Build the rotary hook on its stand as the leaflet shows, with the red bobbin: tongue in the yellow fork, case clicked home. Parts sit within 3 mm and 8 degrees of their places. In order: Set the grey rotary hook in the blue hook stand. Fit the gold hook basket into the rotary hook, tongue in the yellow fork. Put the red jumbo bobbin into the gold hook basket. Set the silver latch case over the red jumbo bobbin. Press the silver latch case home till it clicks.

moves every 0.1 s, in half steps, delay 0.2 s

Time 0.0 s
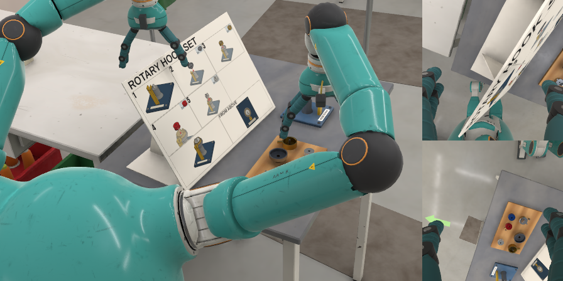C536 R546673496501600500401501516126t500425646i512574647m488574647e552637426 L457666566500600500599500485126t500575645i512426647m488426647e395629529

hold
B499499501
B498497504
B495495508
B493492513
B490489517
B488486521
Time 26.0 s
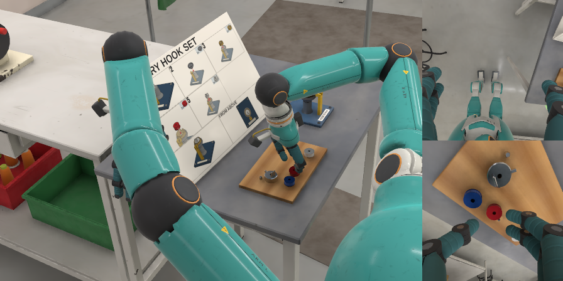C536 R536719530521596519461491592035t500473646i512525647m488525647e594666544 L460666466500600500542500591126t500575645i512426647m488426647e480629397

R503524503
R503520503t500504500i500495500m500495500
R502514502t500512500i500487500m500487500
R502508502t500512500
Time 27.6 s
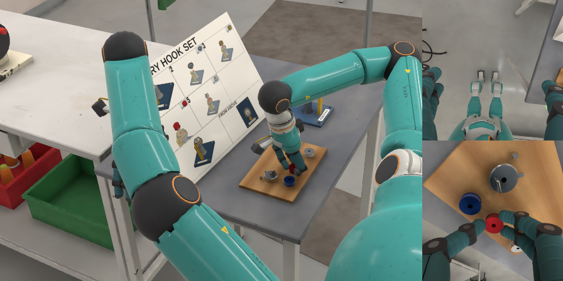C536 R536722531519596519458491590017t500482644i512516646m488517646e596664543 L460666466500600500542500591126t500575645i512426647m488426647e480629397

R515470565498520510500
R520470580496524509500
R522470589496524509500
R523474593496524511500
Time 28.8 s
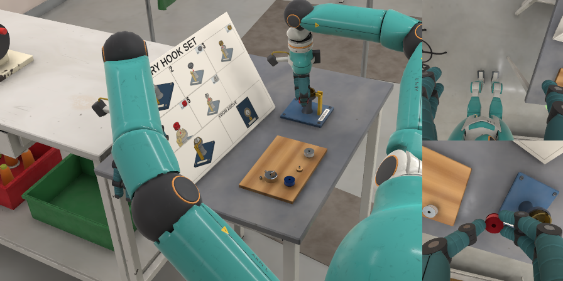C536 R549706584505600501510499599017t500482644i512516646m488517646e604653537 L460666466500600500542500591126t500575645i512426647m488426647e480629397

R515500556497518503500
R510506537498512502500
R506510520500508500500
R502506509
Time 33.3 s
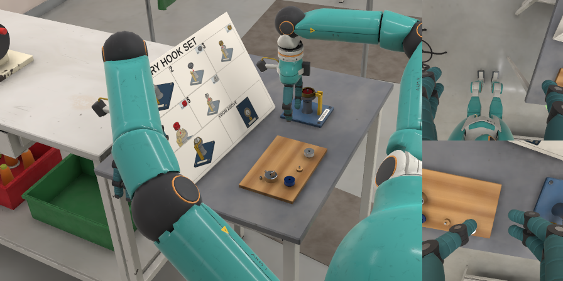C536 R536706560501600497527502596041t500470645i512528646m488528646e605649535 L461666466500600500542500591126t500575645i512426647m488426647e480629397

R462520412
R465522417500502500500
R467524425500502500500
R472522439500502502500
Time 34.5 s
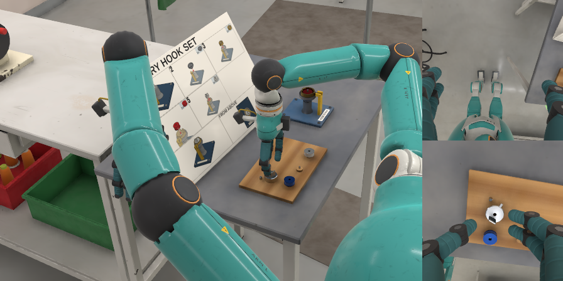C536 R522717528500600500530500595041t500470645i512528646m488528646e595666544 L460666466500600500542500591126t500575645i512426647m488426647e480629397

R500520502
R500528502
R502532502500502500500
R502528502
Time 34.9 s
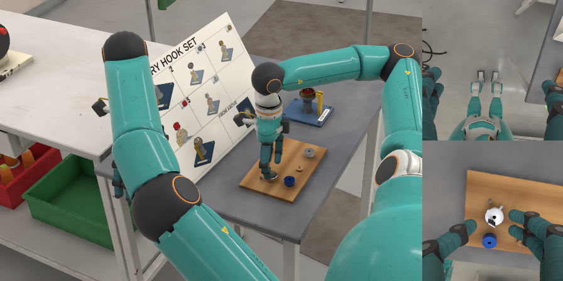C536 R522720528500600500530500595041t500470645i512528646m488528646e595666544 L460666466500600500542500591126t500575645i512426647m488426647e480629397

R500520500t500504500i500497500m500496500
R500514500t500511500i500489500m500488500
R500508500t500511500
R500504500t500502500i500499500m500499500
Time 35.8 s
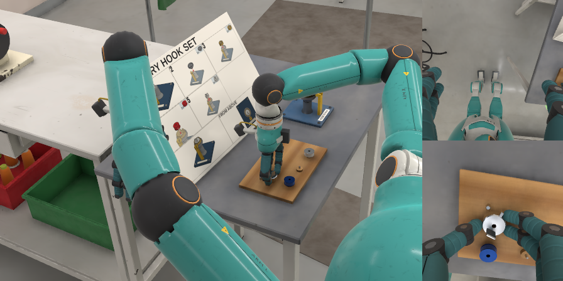C536 R522726528500600500531500595025t500479645i512521646m488521646e595667544 L460666466500600500542500591126t500575645i512426647m488426647e480629397

R500498500t500504499i500496499m500495499
R500490500
R500478502
R505472513500498500500
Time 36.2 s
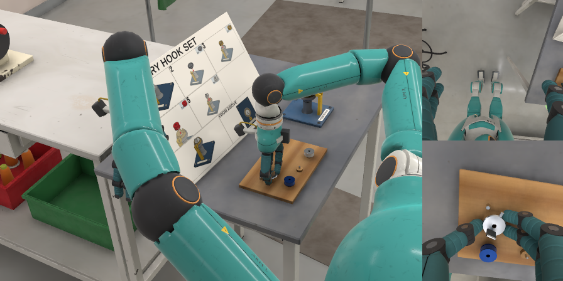C536 R522726528500600500531500595024t500479645i512520646m488521646e595667544 L460666466500600500542500591126t500575645i512426647m488426647e480629397

R512470529500494500500
R522468550500490500500
R529468566500490500500
R536470581502488500500
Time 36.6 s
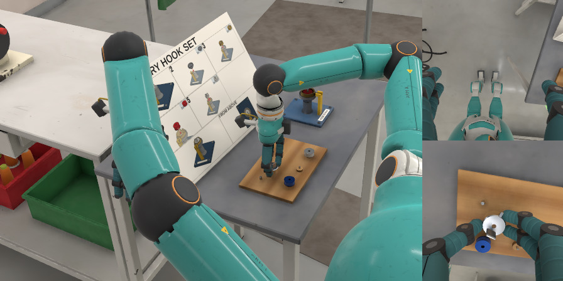C536 R524720533500600500528500596024t500479645i512520646m488521646e599660541 L460666466500600500542500591126t500575645i512426647m488426647e480629397

R540472590502488500500
R542474593500488500500
R542476593500486500500
R543478595502486500500
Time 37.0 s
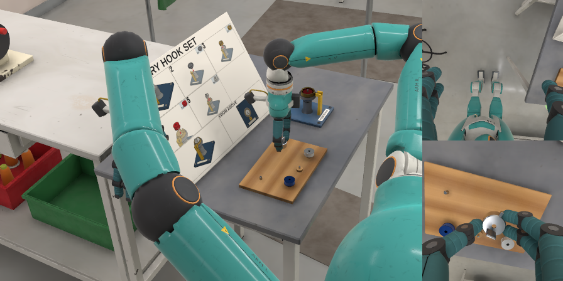C536 R532713551500600500520500598024t500479645i512520646m488521646e605648535 L460666466500600500542500591126t500575645i512426647m488426647e480629397

R543478595502486500500
R543482595502486498500
R541484595502486498500t500506498i500496499m500495499
R540488590502488500500t500507498i500495499m500494499
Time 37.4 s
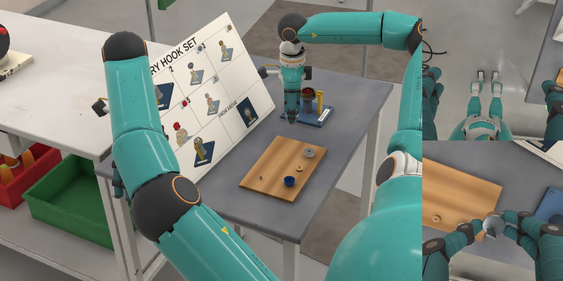C536 R541708571500600500510500600024t500479645i512520646m488521646e606648534 L460666466500600500542500591126t500575645i512426647m488426647e480629397

R537490584502488500500t500508497m500494498
R532496570500488498500i500494499m500493498
R525502556500490498500
R516506538502494498500
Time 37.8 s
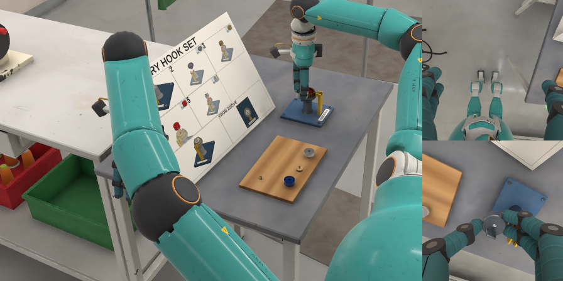C536 R550705590500600500500500600023t500480645i512520646m488520647e602655539 L461666466500600500542500591126t500575645i512426647m488426647e480629397

R510508522502496498500
R504506509t500505499i500496499m500495499
hold
hold
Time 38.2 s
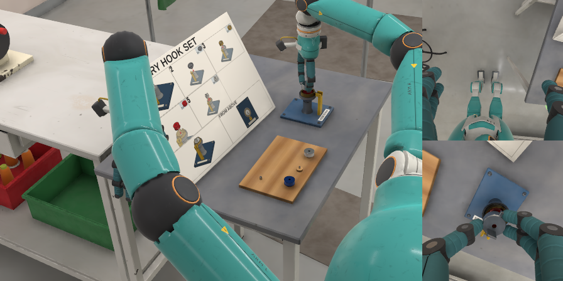C536 R553707597501600500496500600023t500480645i512520646m488520647e601659541 L460666466500600500542500591126t500575645i512426647m488426647e480629397

hold
R500502502502498500500
R500506502
R500508500500498500500
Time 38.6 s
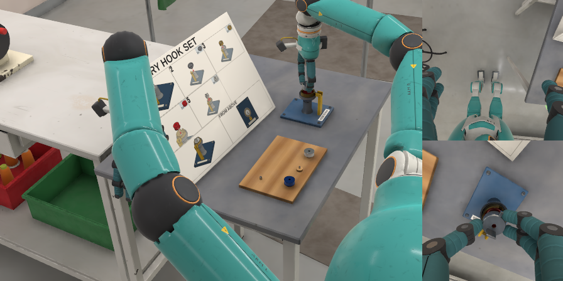C536 R553707598501600501496500600024t500479645i512520646m488520647e601659541 L460666466500600500542500591126t500575645i512426647m488426647e480629397

R500506500500496500500
R500506500
R500508500
R500510500
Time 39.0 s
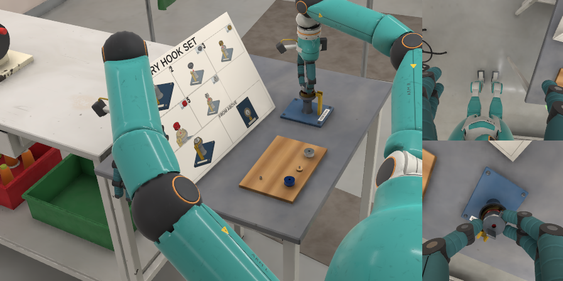C536 R553708598501600501493499600024t500479645i512520646m488520647e601658540 L460666466500600500542500591126t500575645i512426647m488426647e480629397

R500510500
R500500500
Rt500506498i500495498m500494498
hold
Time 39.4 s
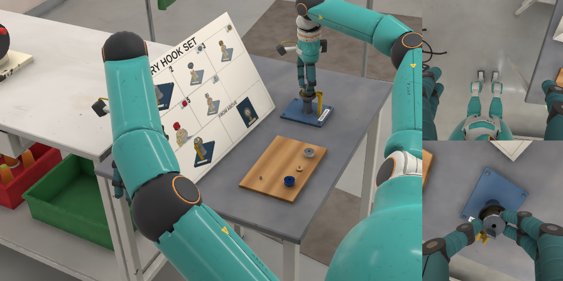C536 R553710598500600502493499600024t500479645i512520646m488520647e601658540 L461666466500600500542500591126t500575645i512426647m488426647e480629397

hold
Ri500496499
hold
Rm500495499
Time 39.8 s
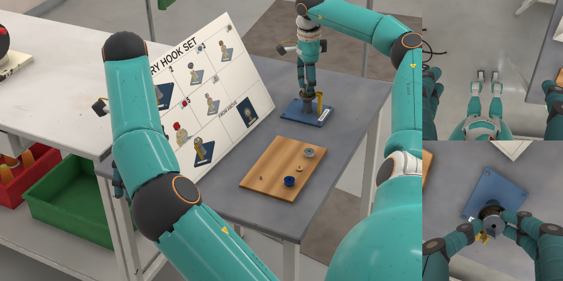C536 R553710598501600501493499600023t500479645i512519646m488520646e601658540 L460666466500600500542500591126t500575645i512426647m488426647e480629397

Rt500503499i500498499m500498499
Rt500499500i500500499m500501500
Rt500498500i500502500m500502500
Rt500497500i500503500m500503500
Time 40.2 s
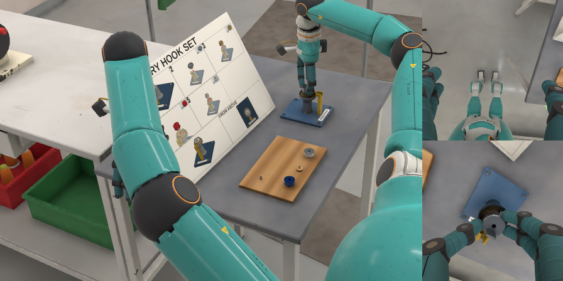C536 R553710598501600501493499600024t500479645i512520646m488520647e601658540 L460666466500600500542500591126t500575645i512426647m488426647e480629397

Rt500496500i500504500m500504500
Rt500496500i500504500m500504500
hold
Ri500502501
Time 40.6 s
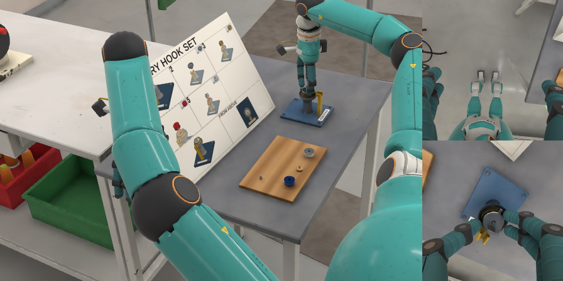C536 R553710598501600501493499600030t500476645i512522646m488523647e601658540 L460666466500600500542500591126t500575645i512426647m488426647e480629397

R500498500t500499500i500502501
R500496500
R500488500
R500480502
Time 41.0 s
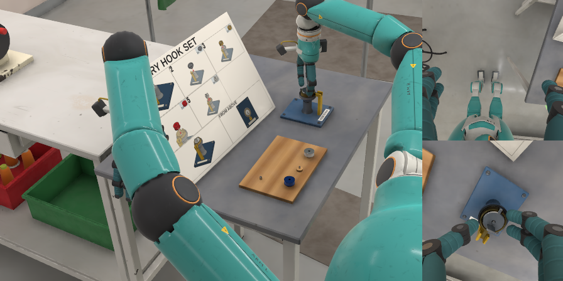C536 R553709598501600501493499600036t500473645i512526647m488526647e601658540 L460666466500600500542500591126t500575645i512426647m488426647e480629397

R501474506
R501474513
R504478519
R505488526
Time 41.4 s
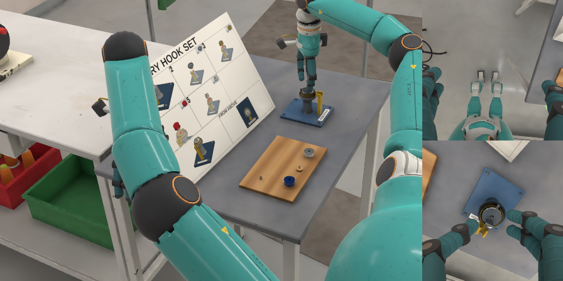C536 R553705599500600501493499600036t500473645i512526647m488526647e600660541 L460666466500600500542500591126t500575645i512426647m488426647e480629397

R503496523498500500500
R501500516
R500500508500500500500
hold
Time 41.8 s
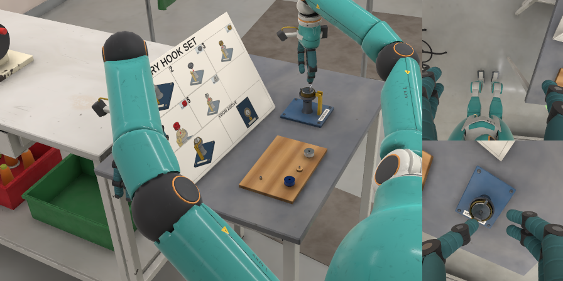C536 R554702604500600500493500600036t500473645i512526647m488526647e593667544 L460666466500600500542500591126t500575645i512426647m488426647e480629397

hold
hold
hold
R502504502
R502508502
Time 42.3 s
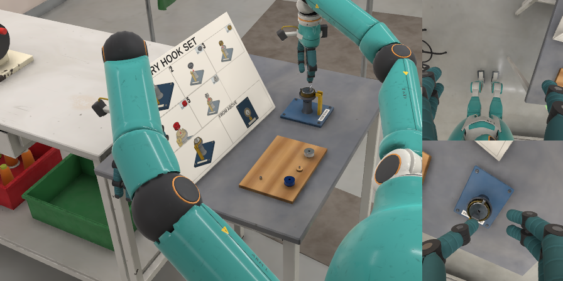C536 R554702604500600500493500600036t500473645i512526647m488526647e593667544 L460666466500600500542500591126t500575645i512426647m488426647e480629397

R502510502
R500510500
R500510500
R500510500
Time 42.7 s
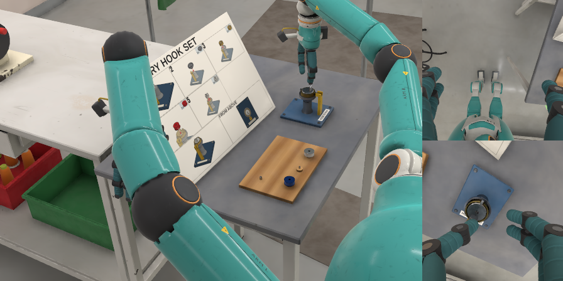C536 R554704604500600500493500600036t500473645i512526647m488526647e594667544 L460666466500600500542500591126t500575645i512426647m488426647e480629397

R500510500
R502510500
R500514500
R500518502
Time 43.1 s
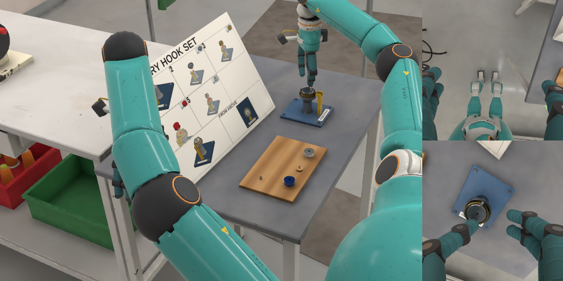C536 R555706604500600500493500600036t500473645i512526647m488526647e594667544 L461666466500600500542500591126t500575645i512426647m488426647e480629397

R499520504
R500502502500500500500t500498501
R499500504t500497502
hold
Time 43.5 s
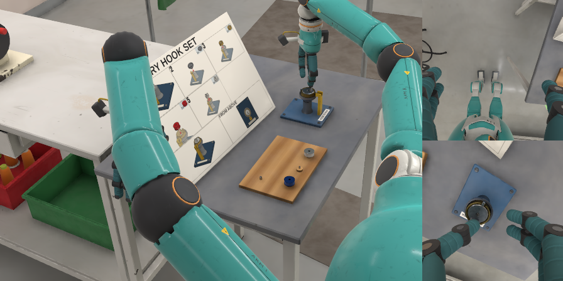C536 R555706604500600499493501600035t500474645i512526647m488526647e595667544 L460666465500600500542500591126t500575645i512426647m488426647e480629397

hold
hold
hold
R497494503
R498482502502500498500t500496500i500504500m500504500
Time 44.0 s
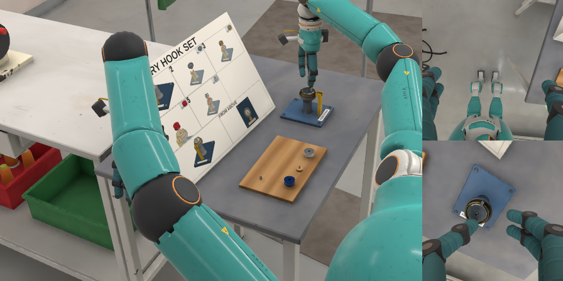C536 R555706604500600499493501600037t500472646i512526647m488526647e595667544 L460666466500600500542500591126t500575645i512426647m488426647e480629397

R499462496t500488500i500512500m500512500
R502448490t500498500i500503500m500504500
R502442480t500492500i500509500m500509500
R502446472t500487500i500514500m500514500
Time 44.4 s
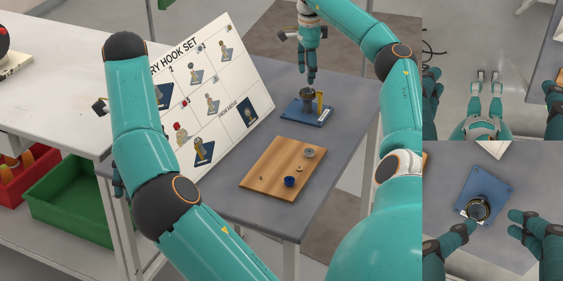C536 R555700604500600500493500600049t500466646i512532647m488532647e593666544 L460666466500600500542500591126t500575645i512426647m488426647e480629397

R502458470t500485500i500515500m500515500
R503474474t500489499
R503488486
R501496496
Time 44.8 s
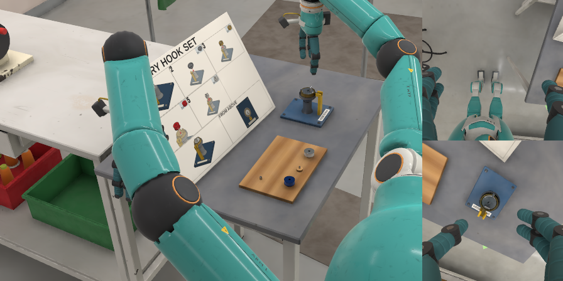C536 R555690598500600501493499600074t500454646i512545647m488545647e596662543 L460666466500600500542500591126t500575645i512426647m488426647e480629397

hold
hold
hold
hold
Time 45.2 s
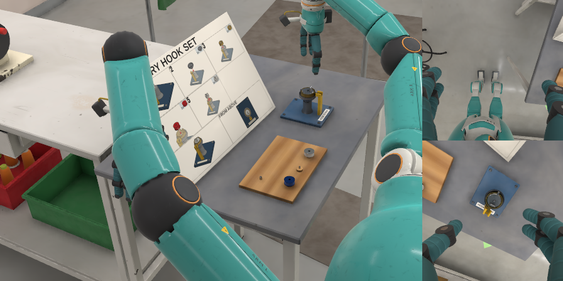C536 R555689597500600501493499600079t500451645i512547647m488548647e596662543 L460666466500600500542500591126t500575645i512426647m488426647e480629397

hold
hold
hold
hold
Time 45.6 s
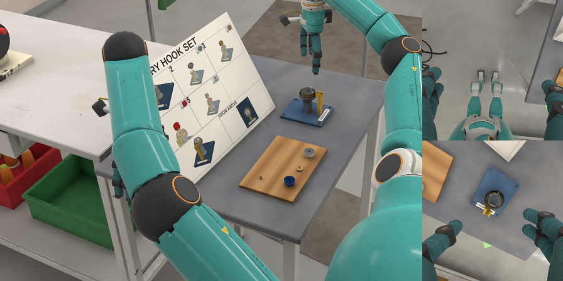C536 R555689597500600500493500600080t500451645i512547647m488548647e596662543 L460666466500600500542500591126t500575645i512426647m488426647e480629397

hold
hold
hold
hold
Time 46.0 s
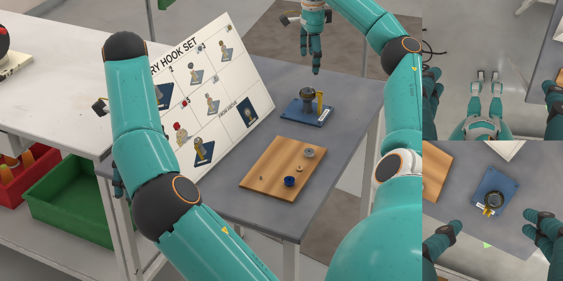C536 R555689597500600500493500600080t500451645i512547647m488548647e596662543 L460666466500600500542500591126t500575645i512426647m488426647e480629397

done
